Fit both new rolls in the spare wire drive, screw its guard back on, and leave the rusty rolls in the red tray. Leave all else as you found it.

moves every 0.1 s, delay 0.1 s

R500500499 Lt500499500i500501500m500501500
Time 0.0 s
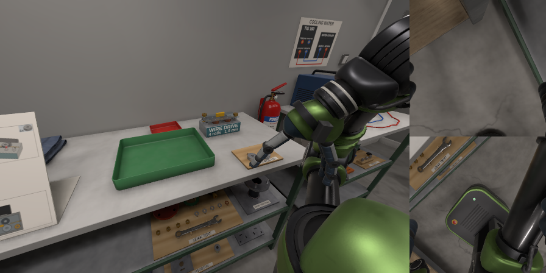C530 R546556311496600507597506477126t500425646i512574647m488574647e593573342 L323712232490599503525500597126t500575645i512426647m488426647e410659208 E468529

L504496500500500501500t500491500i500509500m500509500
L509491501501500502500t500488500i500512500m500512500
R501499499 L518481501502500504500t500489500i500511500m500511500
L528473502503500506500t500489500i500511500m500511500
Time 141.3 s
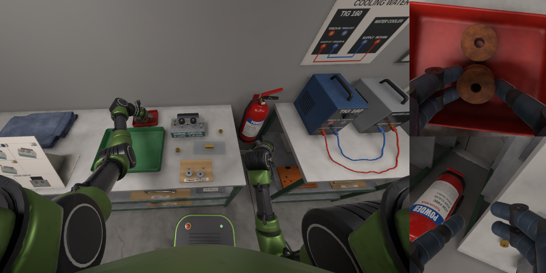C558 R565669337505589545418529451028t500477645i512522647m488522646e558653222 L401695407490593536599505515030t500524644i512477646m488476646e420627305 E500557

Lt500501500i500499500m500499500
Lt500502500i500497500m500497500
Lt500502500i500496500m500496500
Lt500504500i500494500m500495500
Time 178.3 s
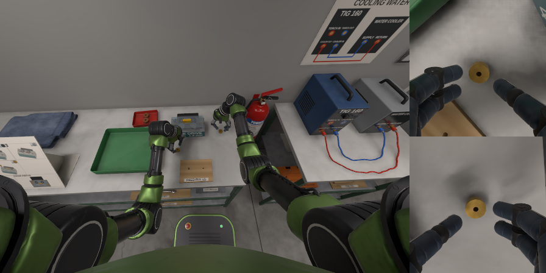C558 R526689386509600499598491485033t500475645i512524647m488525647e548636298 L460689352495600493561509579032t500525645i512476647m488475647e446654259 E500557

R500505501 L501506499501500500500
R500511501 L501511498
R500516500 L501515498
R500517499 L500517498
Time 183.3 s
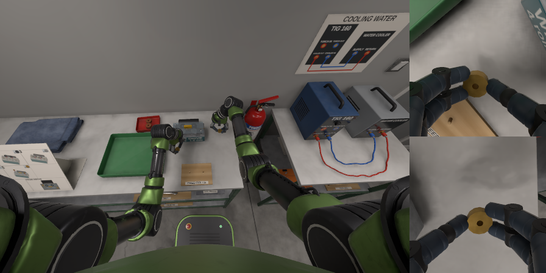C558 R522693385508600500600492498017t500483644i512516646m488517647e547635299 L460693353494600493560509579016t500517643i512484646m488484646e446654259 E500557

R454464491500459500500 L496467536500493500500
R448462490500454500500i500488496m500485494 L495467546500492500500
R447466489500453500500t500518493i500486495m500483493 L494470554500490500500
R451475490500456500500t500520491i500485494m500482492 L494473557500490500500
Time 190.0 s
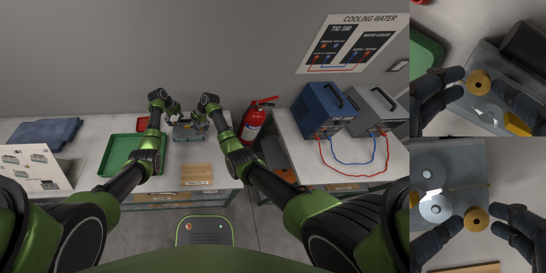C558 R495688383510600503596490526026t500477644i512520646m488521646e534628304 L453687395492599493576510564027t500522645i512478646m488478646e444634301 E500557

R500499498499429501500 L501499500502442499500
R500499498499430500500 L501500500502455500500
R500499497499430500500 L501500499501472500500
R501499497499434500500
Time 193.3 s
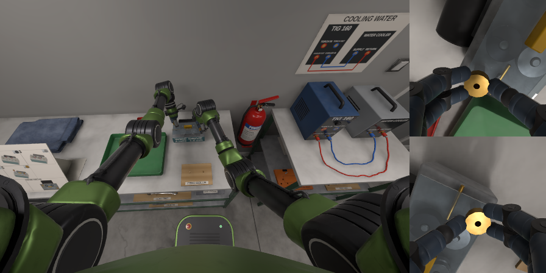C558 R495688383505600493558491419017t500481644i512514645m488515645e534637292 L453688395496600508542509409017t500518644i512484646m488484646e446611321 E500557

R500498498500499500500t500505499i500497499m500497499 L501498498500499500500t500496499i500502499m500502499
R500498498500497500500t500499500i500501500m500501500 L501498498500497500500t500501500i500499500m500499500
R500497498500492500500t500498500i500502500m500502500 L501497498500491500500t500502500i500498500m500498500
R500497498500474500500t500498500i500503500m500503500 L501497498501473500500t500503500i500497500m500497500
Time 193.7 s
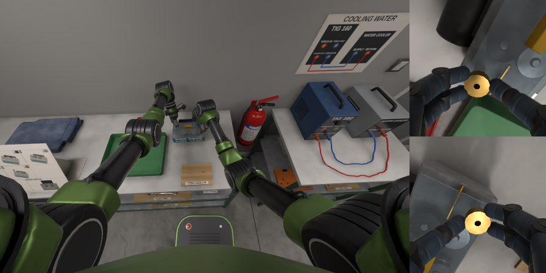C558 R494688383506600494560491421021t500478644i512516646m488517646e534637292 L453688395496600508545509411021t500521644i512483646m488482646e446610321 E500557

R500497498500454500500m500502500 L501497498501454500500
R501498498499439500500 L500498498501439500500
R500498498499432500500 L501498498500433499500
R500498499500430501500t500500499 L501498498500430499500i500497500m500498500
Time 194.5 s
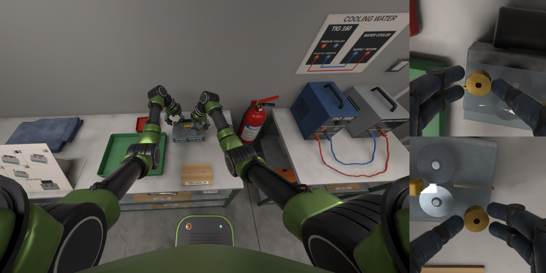C558 R495688383509599505589489544025t500477644i512518646m488519646e533626305 L453687395490599497596510527028t500523644i512478646m488478646e443631305 E500557

R500499498499430500500t500500501i500504500m500503500 L501500499501430499500m500499500
R501500498499429500500 L501500499501430499500
R500499497498433500500 L501500499502434500500t500500501
R501498496498452500500 L502500500502452500500
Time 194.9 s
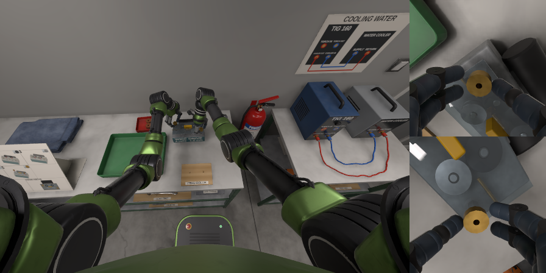C558 R495688383503599510531490594028t500476645i512522646m488521646e528613315 L453688395495600491548510587029t500523645i512478647m488478646e446637297 E500557

R501498496499473500500t500501500m500501500
L502499499501490500500
Rt500499501i500501501m500501501 Lt500501500i500499500
R501498497m500501501 Lm500499501
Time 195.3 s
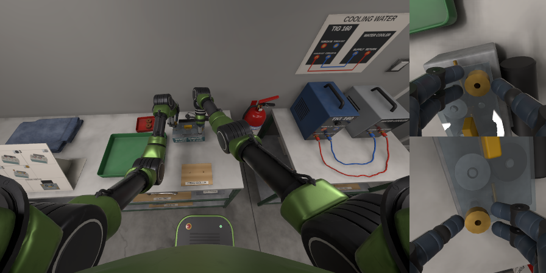C558 R495688383501600509508491599028t500477645i512522646m488522646e526608317 L453688395498600492527508596029t500523645i512478647m488477646e447638296 E500557

hold
Rm500501500 L500499499
hold
Rt500505500i500495500m500495500 Lt500495500i500505500m500506500
R501499497
Rt500505500m500495500 L500499499i500505500
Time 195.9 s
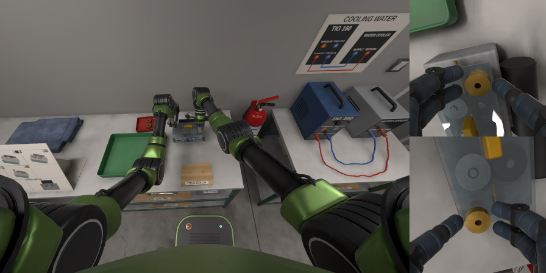C558 R495688383501600509508491599026t500478646i512521647m488521647e526609317 L453688395497600492527508596026t500522645i512479647m488479647e447638296 E500557

Rt500507497i500495498m500495498 Lt500493497i500505498m500505498
R501499498500512500500t500514494i500490496m500490496 L500499499499512500500t500486494i500509496m500510496
R501499498500534500500t500501500i500499500m500499500 L501499498499533500500t500485494i500510496m500510496
R500498499500554500500t500502500i500499500m500499500 L501499498499554500500t500488495i500507497m500507497
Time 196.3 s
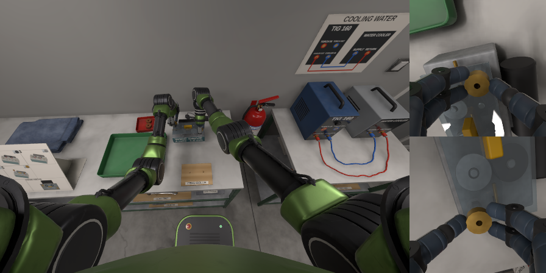C558 R494688383502600509514491599018t500482644i512517645m488517646e527610316 L453688395497600492533509594018t500519644i512484645m488484646e446637297 E500557

R500498499500567501500t500509498i500495499m500494499 L501499497500566500500t500486494i500509497m500509496
R501498498500571501500t500516494i500491497m500490497 L501498497500571499500t500485494
R501498499500573501500t500515494 L501498497500572499500t500482493i500510496m500510496
R501499499500573501500t500512495i500494498m500493497 L501498497500573498500t500481492i500511496m500511496
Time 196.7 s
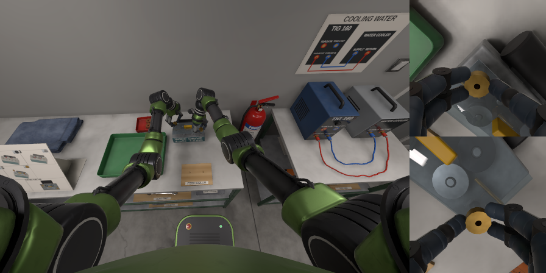C558 R494688383508600506575490565018t500481645i512516646m488516646e532623308 L453688395491599495586510550017t500519644i512484645m488485645e444632303 E500557

R501498499501573501500t500510496i500495498m500495498 L500498497500573498500
R501498499501573501500t500509497i500496499m500496498 L500498497499573499500
R501499499501573501500 L500498497499573499500
R501499499501573501500t500510497m500495499 L499498497499573499500
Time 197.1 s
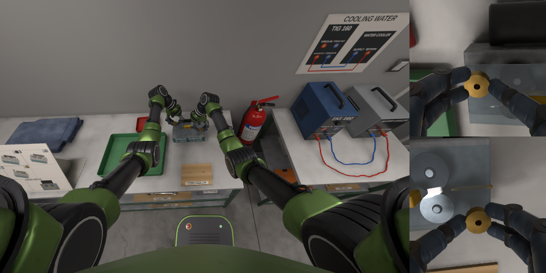C558 R494688383510599498599490490018t500481645i512516646m488516646e535633299 L453688395490599503595510472017t500519644i512484645m488485645e444622313 E500557

R502499499501573501500t500511496i500495498m500495498 L499498497499573499500
R501499499502561501500 L499498497499561499500
R501499499502539500500i500496499m500496499 L499497497499539500500
Rt500511496 L500497497499519500500
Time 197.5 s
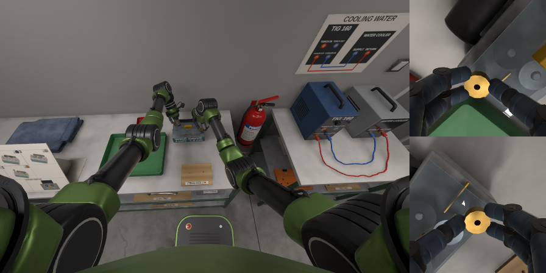C558 R494688383506600493565491425018t500480645i512515646m488515645e534637293 L453688395496600508550509414017t500519644i512485645m488485645e446611321 E500557

hold
R501499498500502500500
hold
Rt500508498i500496499 Lt500486495i500508497m500509497
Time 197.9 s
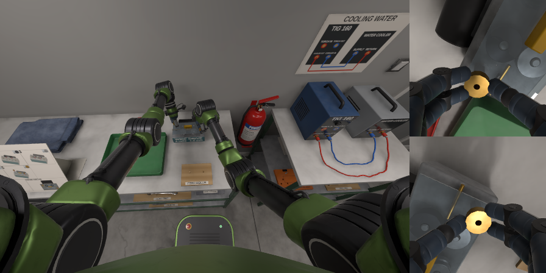C558 R494688383505600493558491419018t500481645i512516646m488516646e534637292 L453688395496600507541508409017t500518644i512485645m488484645e446609322 E500557

Rt500503499i500499499m500499499 L500498498t500495498i500503499m500503499
R501498498500499500500t500499500i500501500m500501500 L500498498501499500500t500501500i500499500m500499500
R501498498500497500500t500498500i500502500m500502500 L500497498501496500500t500502500i500498500m500498500
R501498499500491500500t500497500i500504500m500504500 L500497497500491500500t500502500i500497500m500497500
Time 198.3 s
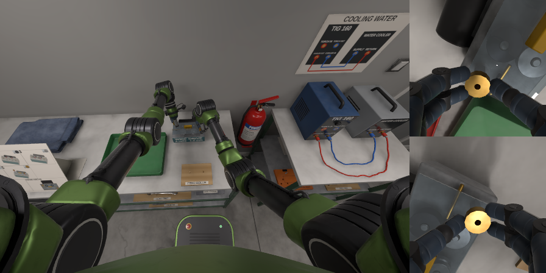C558 R494688383505600493558491419022t500478645i512517646m488517646e534637292 L453688395496600508542509410021t500521644i512483645m488483645e446609322 E500557

R501498499500474500500i500504500m500504500 L500497498500473500500
R500498498500454500500 L501497498500454500500
R500498498500439500500i500503500m500503500 L501498498500439500500
R499498498500432501500 L502498498500433500500
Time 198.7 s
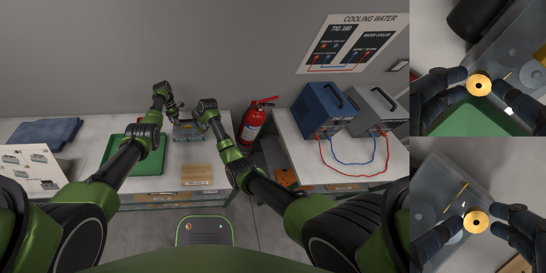C558 R495688383509599495586490449028t500476645i512521646m488521646e535635295 L453688395493600506575509435025t500523644i512481645m488481645e444616317 E500557

R500498499500430501500 L501498498500430500500
R500498499500429501500i500501500 L501499498500430499500
R500498499500429501500 L501499498501429499500t500499499
R500498498499429501500m500501500 L501499498501429499500
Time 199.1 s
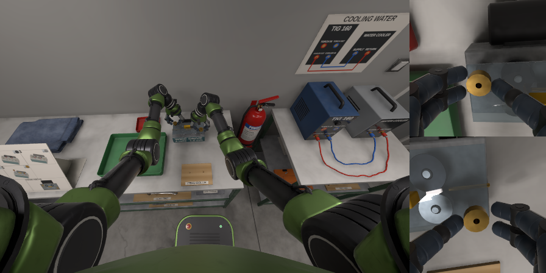C558 R495688383510599503596490526029t500476645i512523646m488522646e534628303 L453687395490600499599510508025t500523644i512481645m488481645e443628308 E500557

R500499498499430501500t500499500 L501499499501429500500
R500499498499430501500i500501500 L501500499501430500500t500499500
R501500498499430501500 L501500499501430500500
R501499497498433500500 L501500499502434500500
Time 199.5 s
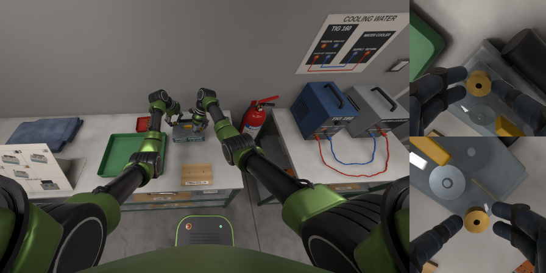C558 R495688383505600509549490587031t500475645i512523646m488523646e529616313 L452688395494599492564510576025t500523644i512481645m488481645e445635299 E500557

R501498496498451500500 L501500500502452500500t500498500
hold
R501498495 L501499499501490500500
hold
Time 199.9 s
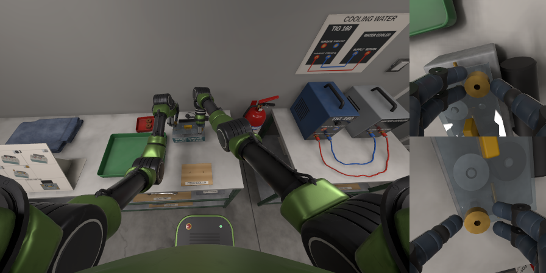C558 R495688383501600508509492599031t500475645i512523646m488523646e526606318 L453688395498600492527509596023t500521644i512481645m488481645e447638296 E500557

L501499498500499500500
hold
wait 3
R501498497501500500500t500504500i500497500m500497500 L501499499t500503501i500501501m500502501
Ri500496500m500496500 Lt500499500m500501500
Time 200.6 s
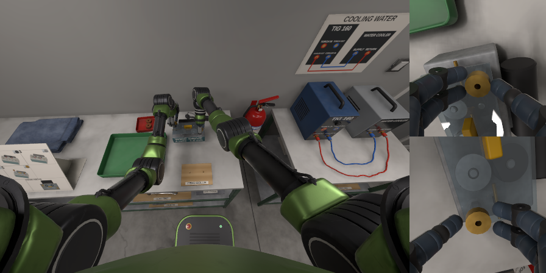C558 R494688383501600508509492599031t500475645i512523646m488523646e525607318 L453688395498600492526509596024t500522644i512481645m488481645e447638296 E500557

Rt500504500 Lt500487496i500509497m500509497
R502498497501504500500t500501500i500499500m500499500 L501498499500504500500t500474489i500519493m500518493
R501498498501523500500t500508498i500495499m500495499 L501499498500523500500t500469483i500523489m500524489
R501498498501544501500t500518493i500487496m500487496 L501498497500544500500t500472485i500521491m500522490
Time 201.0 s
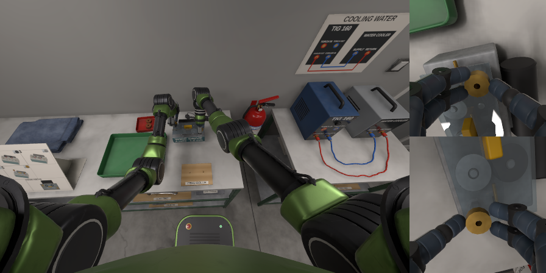C558 R494688383501600509511491599024t500479645i512520646m488520646e526610316 L453688395497600491529509595017t500518643i512484645m488484645e447637296 E500557

R500498498500561501500t500527486i500480492m500480492 L501498497500561500500t500474487m500521491
R500498499500569501500t500523489i500484494m500485494 L501498497500569500500t500475488i500520492m500519492
R501498499500572501500t500516493i500490496m500491496 L501498497500572499500t500476489i500518493m500517493
R501497500500573501500t500515494m500491497 L501498497500573499500t500477490
